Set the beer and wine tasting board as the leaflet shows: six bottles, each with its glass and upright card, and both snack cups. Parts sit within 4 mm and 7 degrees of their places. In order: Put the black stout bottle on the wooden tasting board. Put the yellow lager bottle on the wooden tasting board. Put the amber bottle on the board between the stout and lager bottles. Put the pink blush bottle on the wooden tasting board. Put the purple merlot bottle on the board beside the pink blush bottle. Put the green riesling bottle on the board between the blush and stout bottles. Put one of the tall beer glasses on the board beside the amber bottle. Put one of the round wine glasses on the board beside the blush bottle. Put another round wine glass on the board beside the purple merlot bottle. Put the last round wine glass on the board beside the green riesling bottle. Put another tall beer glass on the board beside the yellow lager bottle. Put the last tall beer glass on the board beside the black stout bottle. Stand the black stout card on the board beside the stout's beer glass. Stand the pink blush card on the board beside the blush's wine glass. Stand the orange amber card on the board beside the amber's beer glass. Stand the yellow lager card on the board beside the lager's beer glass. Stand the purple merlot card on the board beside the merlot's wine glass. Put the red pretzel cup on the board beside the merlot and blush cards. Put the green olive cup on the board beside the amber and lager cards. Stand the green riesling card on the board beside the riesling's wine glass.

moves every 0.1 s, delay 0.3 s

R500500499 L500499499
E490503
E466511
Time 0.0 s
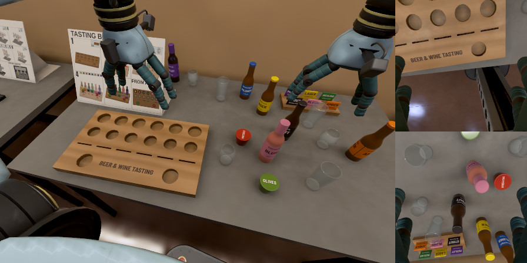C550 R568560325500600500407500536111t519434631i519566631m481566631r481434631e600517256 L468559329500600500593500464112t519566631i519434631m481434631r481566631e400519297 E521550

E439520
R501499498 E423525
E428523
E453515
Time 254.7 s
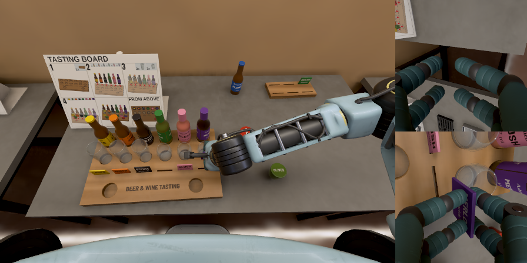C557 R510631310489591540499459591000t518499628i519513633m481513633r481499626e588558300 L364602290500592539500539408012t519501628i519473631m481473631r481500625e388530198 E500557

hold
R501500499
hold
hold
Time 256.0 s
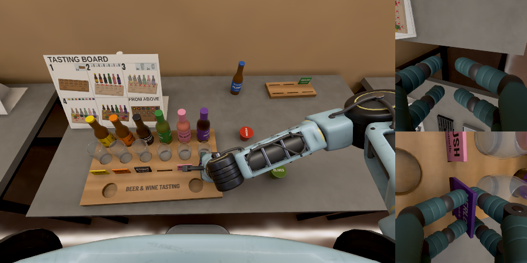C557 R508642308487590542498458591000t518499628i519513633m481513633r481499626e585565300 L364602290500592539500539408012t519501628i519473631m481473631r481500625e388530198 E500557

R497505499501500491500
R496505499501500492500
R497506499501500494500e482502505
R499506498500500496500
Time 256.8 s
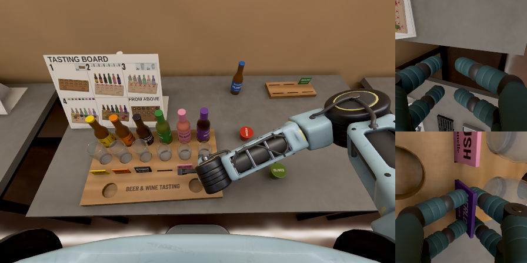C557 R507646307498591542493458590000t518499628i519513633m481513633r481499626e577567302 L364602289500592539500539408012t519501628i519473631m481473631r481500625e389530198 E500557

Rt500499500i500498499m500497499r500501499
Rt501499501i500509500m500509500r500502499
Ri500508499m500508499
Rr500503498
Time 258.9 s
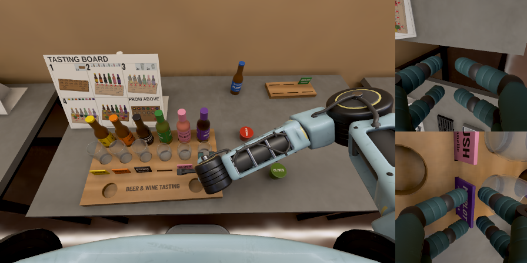C557 R507642307498591542493458591010t519499628i519526633m481525633r481501626e578565302 L364602289500592539500539408012t519501628i519473631m481473631r481500625e388530198 E500557

hold
R501496499
hold
hold
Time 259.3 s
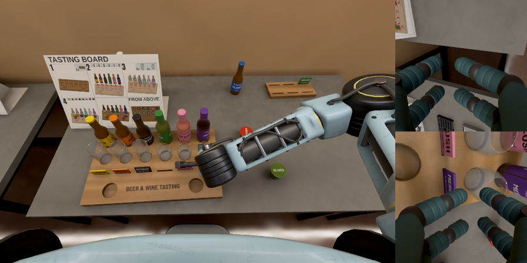C557 R507630307498591542493458591012t519499628i519527632m481527631r481501626e579559303 L364603290500592539500539408012t519501628i519473631m481473631r481500625e388531198 E500557

hold
R507501505499497500500t500475503i500499500m500499500r500474506
R514503512497492500500t500464503i500511500m500511500r500462506
R522505520495487500500t500466502i500516499m500516500r500460504
R528507525493483499500t500477500
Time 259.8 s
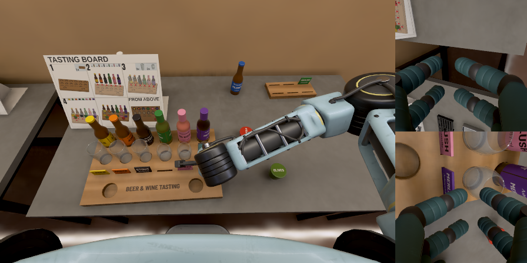C557 R507629306499591542493458591012t519499628i519527632m481527631r481501626e579558303 L364603290500592539500539408012t519501628i519473631m481473631r481500625e388531198 E500557

R532508528492480499500
R533508530491479498500i500504500
R533508530491479498500e527485484
R533507531492479497500
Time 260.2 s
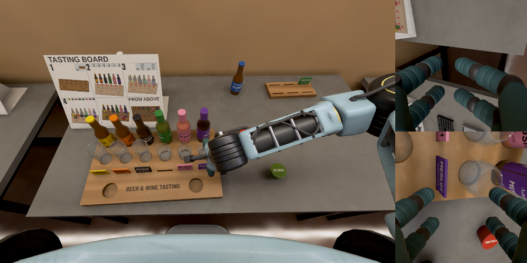C557 R513631312494593537482463591060t519463632i519539631m481539631r481463632e589555300 L364603290500592539500539408012t519501628i519473631m481473631r481500625e388531198 E500557

R533507531492479496500
R533508531492479496500
R533508531493479495500
R533509530493479495500
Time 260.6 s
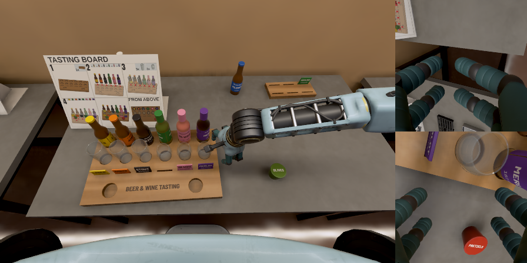C557 R524634322489596524459473587069t519457631i519543631m481543631r481458631e599551294 L364603290500592539500539408012t519501628i519473631m481473631r481500625e388531198 E500557

R532509530493478494500
R532509530493478494500
R531509530494479493500
R530510528495480493500
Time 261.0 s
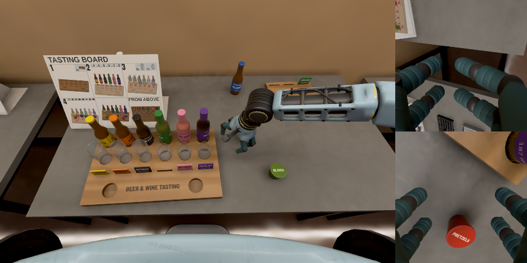C557 R535637333490599513437484576069t519457631i519543631m481543631r481458631e601550293 L364603289500592539500539408012t519501628i519473631m481473631r481500625e388531198 E500557

R525511523496483494500
R519512516498487495500
R511509509499492497500
hold
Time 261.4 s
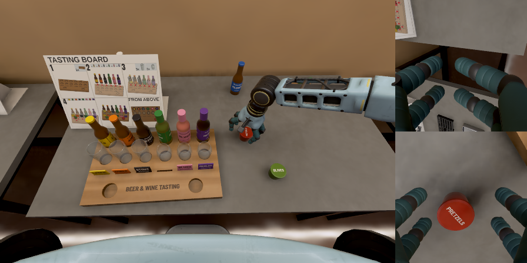C557 R544640342495600504421493561069t519457631i519543631m481543631r481458631e598551294 L364603289500592539500539408012t519501628i519473631m481473631r481500625e388531198 E500557

hold
hold
hold
R502509500t500504500i500495500m500495500r500505500
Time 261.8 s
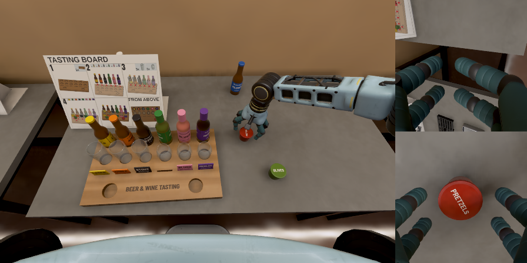C557 R550643347499600500413499550069t519457631i519543631m481543631r481458631e596554296 L364603289500592539500539408012t519501628i519473631m481473631r481500625e388531198 E500557

R502518500e493506504
R502524500t500504500r500505500
R501523500t500504500i500495500m500495500r500505500
R501516499t500505500i500495500m500495500r500505500
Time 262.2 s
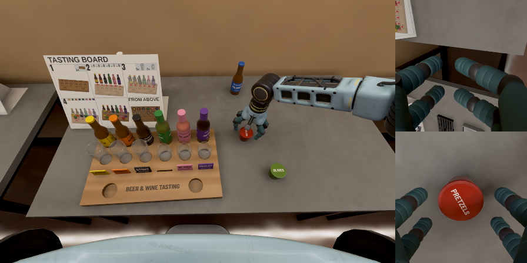C557 R550645348500600500413500549066t519459631i519541631m481541631r481459631e595554296 L364603289500592539500539408012t519501628i519473631m481473631r481500625e388531198 E500557

R501508499i500495500m500495500r500505500
Rt500505500i500495500m500495500r500505500
Rt500505500i500495500m500495500r500505500
Rt500505500i500495500m500495500r500505500
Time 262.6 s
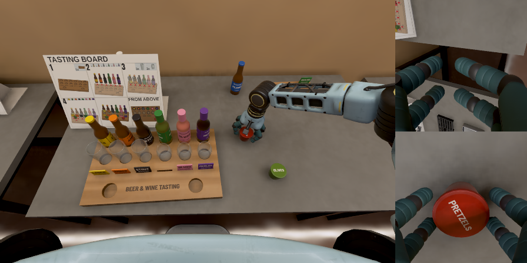C557 R550652348500600500413500549055t519464631i519536631m481536631r481465631e593557297 L364602289500592539500539408012t519501628i519473631m481473631r481500625e388530198 E500557

Rt500505500i500495500m500495500r500505500
Rt500506500i500495500m500495500r500505500
Rt500506500i500495500m500495500r500505500
Rt500506500i500495500m500494500r500505500
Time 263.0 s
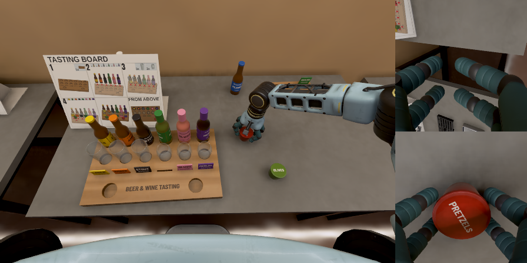C557 R550652348500600500413500549045t519470632i519531631m481530631r481470631e593557297 L364602289500592539500539408012t519501628i519473631m481473631r481500625e388531198 E500557

Rt500503499i500495499m500495499r500504499
Rt500509497i500486496m500486496r500512497
Rt500514495i500477492m500478492r500521493
Rt500516494i500476491m500476491r500523492
Rt499515495i500477492m500477492
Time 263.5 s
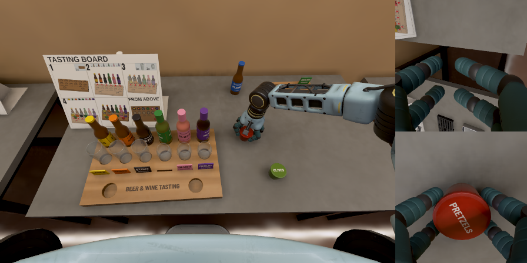C557 R550652348500600500413500549038t519474632i519528632m481527632r481474631e593557297 L364602289500592539500539408012t519501628i519473631m481473631r481500625e388531198 E500557

R499493498500498500500
R497481496500496500500
R491469489500494500500
R481460479500491500500
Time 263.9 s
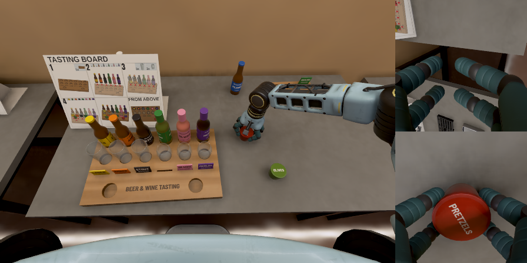C557 R550652348500600500413500549034t519475630i519526631m481525631r481475631e593557297 L364602289500592539500539408012t519501628i519473631m481473631r481500625e388530198 E500557

R471459468500489500500
R463464460500488500500e502479500
R458472455500488499500e495482503
R455479452499488500500e488485507
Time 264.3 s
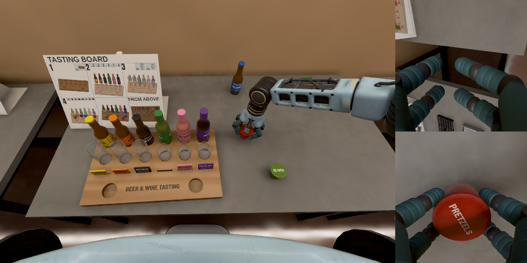C557 R548646346500600500411500545034t519475630i519526631m481525631r481475631e595553296 L364602289500592539500539408012t519501628i519473631m481473631r481500625e388530198 E500557

R454484450499487500500
R453486449499487500500
R453489449499487500500
R453491449499488500500
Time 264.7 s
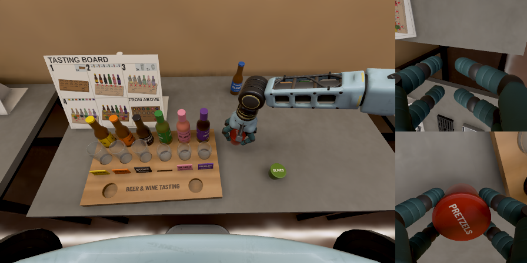C557 R534634331500600501405500531034t519475630i519526631m481525631r481475631e595547297 L364603289500592539500539408012t519501628i519473631m481473631r481500625e388531198 E500557

R453495449499488501500
R453500448499488501500
R456511451499488501500e456508514
R461525457499488500500
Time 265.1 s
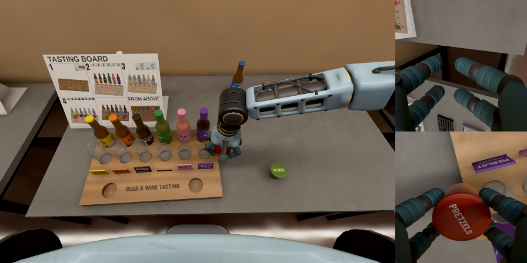C557 R518629315501600501401501516034t519475630i519526631m481525631r481475631e587544301 L364602289500592539500539408012t519501628i519473631m481473631r481500625e388530198 E500557

R471534467499489500500
R482536479500491501500
R493529490
R499517496500497501500
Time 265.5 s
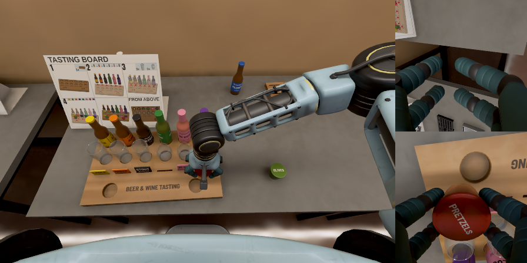C557 R503633299501600501400501502034t519475630i519526631m481525631r481475631e572548306 L364603289500592539500539408012t519501628i519473631m481473631r481500625e388531198 E500557

hold
hold
R500500499
hold
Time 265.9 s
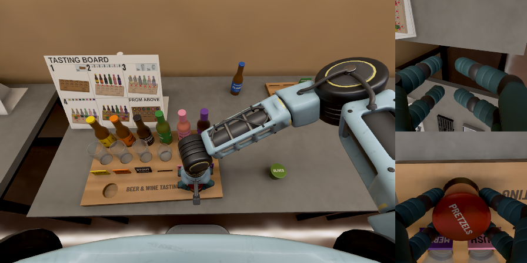C557 R498643294501600500400501494034t519475630i519526631m481525631r481475631e566554306 L365603289500592539500539408012t519501628i519473631m481473631r481500625e388530198 E500557

hold
R501501499501500502500
R502503499
R502509499501500502500
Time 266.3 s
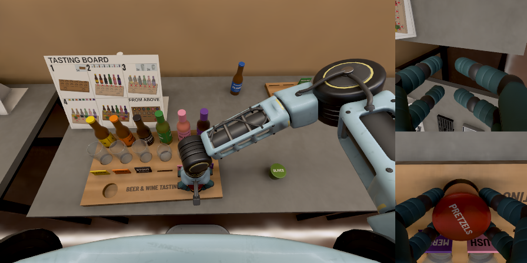C557 R498644294501600500400501494034t519475630i519526631m481525631r481475631e565555307 L364603289500592539500539408012t519501628i519473631m481473631r481500625e388531198 E500557

R502514499
R501515499
R501512499
R501507499
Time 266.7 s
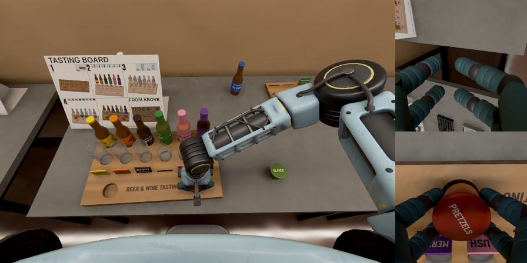C557 R498645294499600501400499494034t519475630i519526631m481525631r481475631e566555306 L364603289500592539500539408012t519501628i519473631m481473631r481500625e388531198 E500557

R501503499
Rt500509498i500485496m500484496r500515496
hold
hold
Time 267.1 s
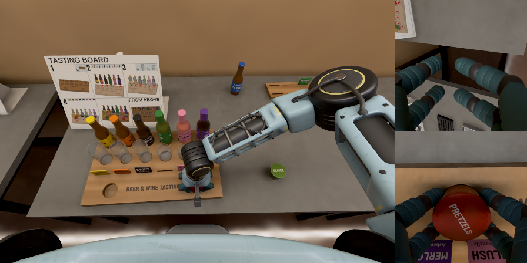C557 R498649294499600501400499494034t519475630i519526631m481525631r481475631e565558306 L364603289500592539500539408012t519501628i519473631m481473631r481500625e388531198 E500557

Rt500505499i500492498m500492498r500508498
R501499499t499500500i500499500m500500499r500501500
Rt500498500i500502500m500502500r500498500
R501498499t500496500i500504500m500504500r500496500
Rt500490500i500510500m500510500r500489500
R501496499t499482500i500518500m500518500r500481500
R502486499t499486500i500514500m500514500r500485500
R506475500t500492500i500508500m500508500r500492500e507483501
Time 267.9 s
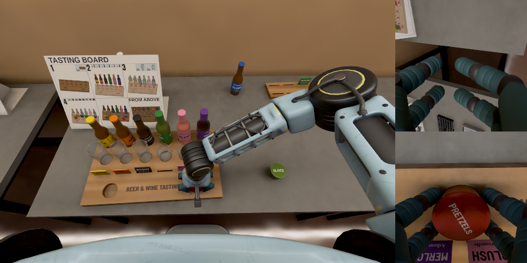C557 R498649294498600501400499494041t519472631i519529631m481529631r481472631e565558306 L364603289500592539500539408012t519501628i519473631m481473631r481500625e388531198 E500557

R523471503500501500500t500499500e526475499
R543474506
R559483509
R567491510500501499500
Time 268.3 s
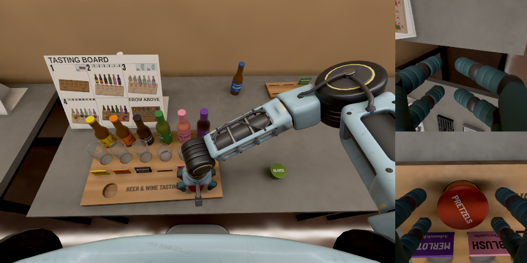C557 R499644294498600501400498494070t519457631i519543631m481543631r481457631e567555306 L364603289500592539500539408012t519501628i519473631m481473631r481500625e388530198 E500557

R570497511e561487473
R570501511499502499500e564494465
R570503510e566507456
R570505510499502499500e564513447
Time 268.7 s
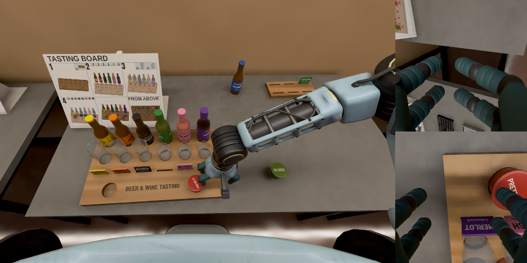C557 R518637297498600502400498495070t519457631i519543631m481543631r481457631e584547302 L364602289500592539500539408012t519501628i519473631m481473631r481500625e388530198 E500557

R572506510e557516441
R573506510500501498500e548511440
R572506510500501498500e539511440
R569507510500502498500
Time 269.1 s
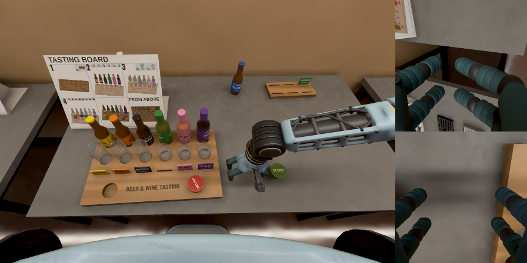C557 R538639301498600500400498496070t519457631i519543631m481543631r481457631e606548288 L364603289500592539500539408012t519501628i519473631m481473631r481500625e388531198 E500557

R559510508
R545511506
R528509503
hold
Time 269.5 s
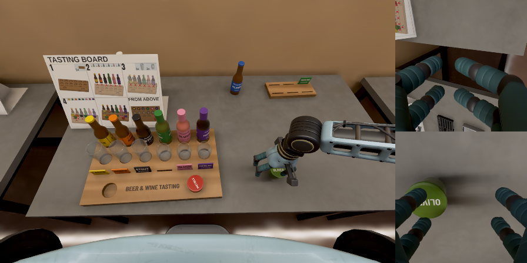C557 R564641305498600500400498498070t519457631i519543631m481543631r481457631e620552269 L364602290500592539500539408012t519501628i519473631m481473631r481500625e388531198 E500557

hold
hold
hold
R500509499500500499500t500505500i500495500m500495500r500505500
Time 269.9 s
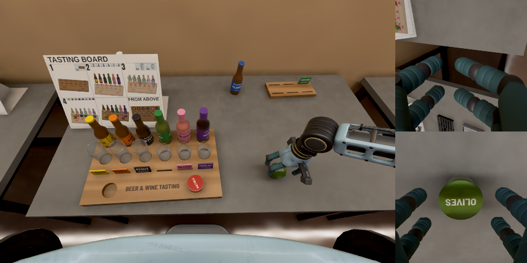C557 R573643306499600500400499498070t519457631i519543631m481543631r481457631e623552261 L364602290500592539500539408012t519501628i519473631m481473631r481500625e388531198 E500557

R500518499
R500524500500500499500t500505500i500495500m500495500r500505500
R500523500t500505500i500495500m500495500r500505500
R500515499t500505500i500495500m500495500r500505500
R500508499t500505500i500495500m500495500r500505500
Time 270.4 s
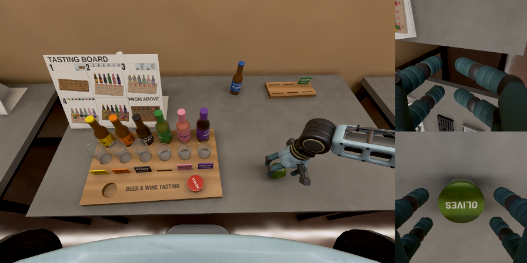C557 R573646306500600500400500498064t519460631i519540631m481540631r481460631e623553263 L364602290500592539500539408012t519501628i519473631m481473631r481500625e388531198 E500557

Rt500505500i500495500m500495500r500505500
Rt500505500i500495500m500495500r500505500
Rt500505500i500495500m500495500r500505500
Rt500505500i500495500m500495500r500505500
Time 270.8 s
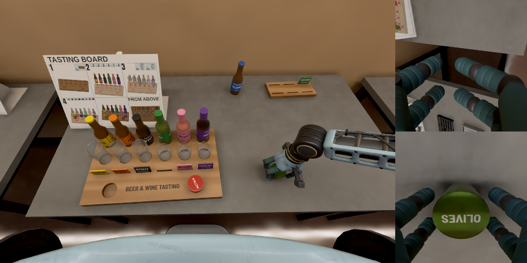C557 R573652306501600500400501498054t519465631i519536631m481535631r481464631e621555266 L364602290500592539500539408012t519501628i519473631m481473631r481500625e388530198 E500557

Rt500505500i500495500m500495500r500505500
Rt500505500i500495500m500495500r500505500
Rt500500499i500498500m500499500r500505500
Rt500501500m500498500r500502500
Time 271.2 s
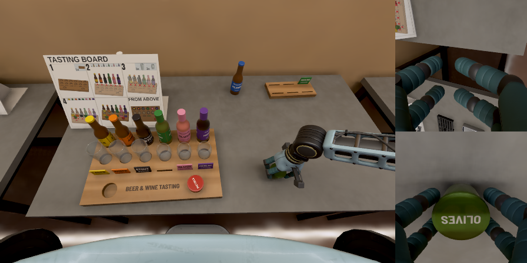C557 R573652306501600500400501499042t519472631i519530631m481530631r481470631e621555266 L364602290500592539500539408012t519501628i519473631m481473631r481500625e388531198 E500557

Rt500507498i500489497m500489497r500510497
Rt500514496i500481494m500480494r500518494
Rt500512497i500482495m500482495r500516495
hold
